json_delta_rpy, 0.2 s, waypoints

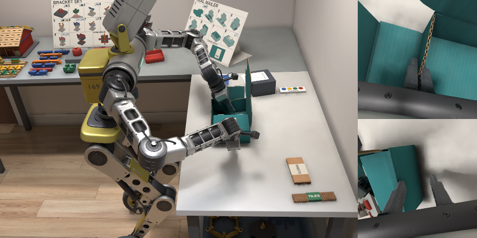R 466 -166 60, 9 65 -75, 8 -76 -65, 44. L 467 104 20, 45 0 -89, 1 -100 1, 2. Base. Camera 422 -1373 1017, -11 81 -58, 99 8 -8

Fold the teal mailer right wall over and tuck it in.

{"right": {"position": {"x": -1.4, "y": 5.1, "z": 4.5}, "rotation": {"roll": 3.5, "pitch": -0.6, "yaw": 0.5}}, "left": {"position": {"x": -0.4, "y": 0.6, "z": -6.6}, "rotation": {"roll": 0.1, "pitch": 0.7, "yaw": 0.2}, "grip": 0.00}}
